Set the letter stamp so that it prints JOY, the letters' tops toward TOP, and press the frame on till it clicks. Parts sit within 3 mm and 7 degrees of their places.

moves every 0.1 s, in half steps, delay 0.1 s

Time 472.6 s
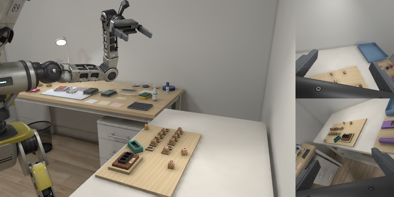C517 R392559388580542542526540412110e311598368 L490510484563537431425506434110e446556549

hold
B503500506
B511500521
B519501537
R504502499 L503502500 B523501544
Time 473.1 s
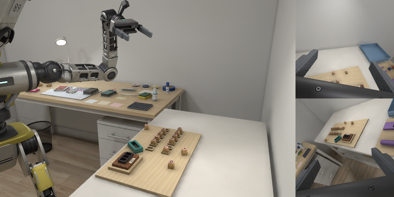C517 R397559389579542546529540413110e315598366 L491510489566537434428506431110e445556551

B520501539
B512500523
hold
L499498499
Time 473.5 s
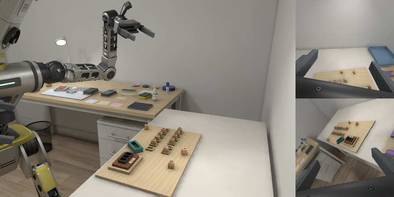C517 R411559389574542553538540416110e333598358 L495510498572537441434506425110e442556556

R497498500
hold
hold
L501502499500500500460
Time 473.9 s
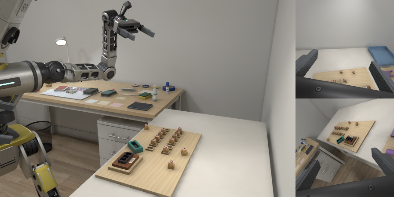C517 R410559389574542553537540416110e333598358 L494510498571537440434506425110e442556556

L506512495501502501460
L510528488501506501460
L522552477501512504464
L533574468503516506500
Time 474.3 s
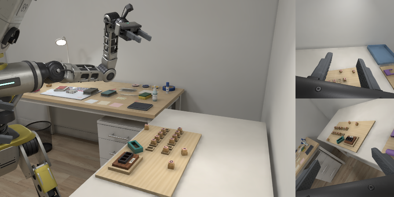C517 R410559389574542553537540416110e333598358 L496514496569538438432506427037e442558556

L539594459504520507500
L543604455507522507500
L545608454507522507500
L545608454507522507500
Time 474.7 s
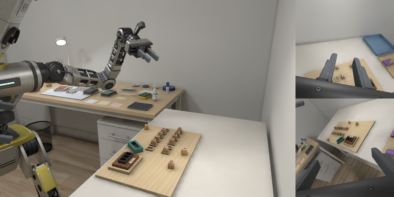C517 R410559389574542553537540416110e333598358 L505535486557544430421505439034e442568553

L543608452507522507500
L543608452507522507500
L545606454507522507500
L546606455508522506500
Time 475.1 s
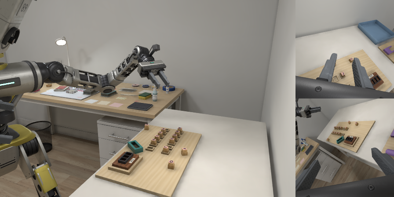C517 R410559389574542553537540416110e333598358 L515559476541551424412502453034e442573550

L546606455510522505500e532518452
L545606454507522505500e537532434
L546606453507522505500e538532422
L545606454510520505500e539524415
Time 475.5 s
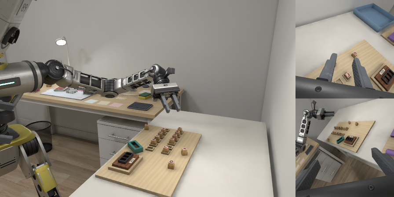C517 R410559389574542553537540416110e332598358 L525583466526557422405501470034e448576540

L542600457510518502500e537514413
L536592462508518503500
L522580474507512502500
L512566486
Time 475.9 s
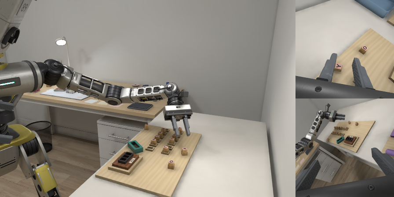C517 R410559389574542553537540416110e333598358 L533605456512562423401499484034e457579521

L506552497501500499500
L503540500500500500500
L501530501
L501522501
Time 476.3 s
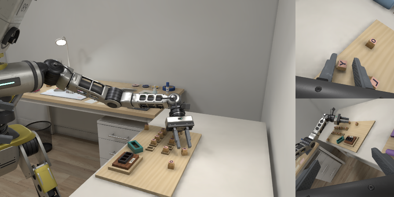C517 R410559389574542553537540416110e332598358 L534616455512563423401500485034e457581515

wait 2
L500500500
hold
L500500500
L501496499
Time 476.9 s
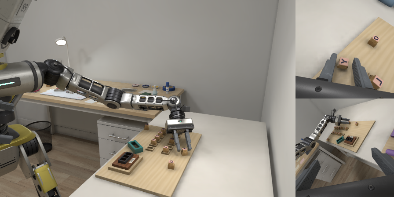C517 R410559389574542553537540416110e332598358 L534618455512563423401500485034e457581514

L501494499500502500466
L501496499
hold
hold
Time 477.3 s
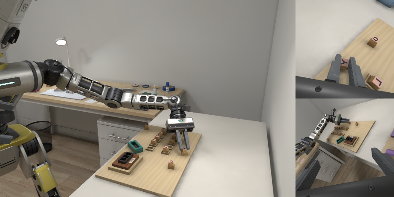C517 R410559389574542553537540416110e333598358 L534617455511563423401500485017e458581514

L500498500
L500480500
L500458500
L493430498500502500500
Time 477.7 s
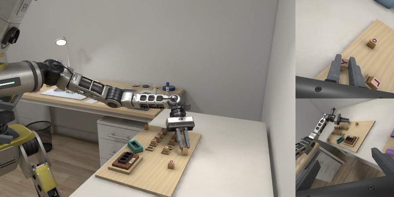C517 R410559389574542553537540416110e333598358 L534614455511563423401500485017e458580514

L478416496500506500500
L434442487500518500500
L392480477499532501500e471528545
L371500471499538501500e467534541
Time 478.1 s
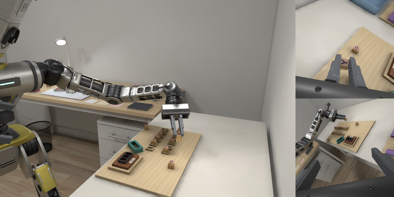C517 R410559389574542553537540416110e333598358 L524601453504563423400500495017e457579521

L368500471499538501500e469528537
L367500473499540501500
L370502473500540500500
L381506476500536500500
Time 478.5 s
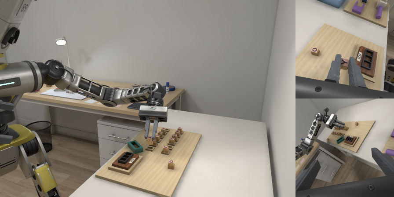C517 R410559389574542553537540416110e333598358 L495601447482563425403500523017e450585529

L398514480500530503500
L438526489500518503500
L479534495
L499524499
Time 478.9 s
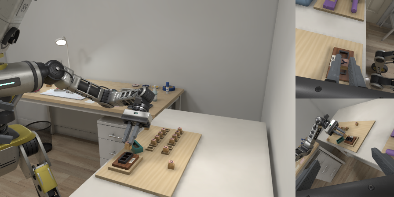C517 R410559389574542553537540416110e333598358 L478604444469563429408500540017e446588533

hold
hold
hold
L501506501
L501514501
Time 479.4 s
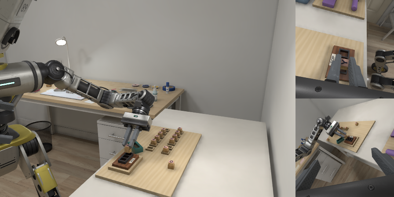C517 R410559389574542553537540416110e333598358 L478607444469563429408500540017e446589532

L501520501
L500520500
L500516500
L500512500
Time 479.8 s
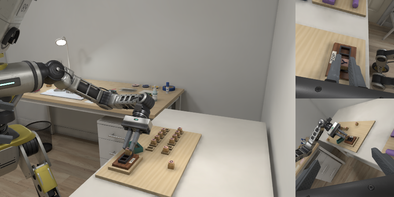C517 R410559389574542553537540416110e333598358 L478611444469563429408500540017e445590533

L500508500
hold
hold
L500502500500502500513
hold
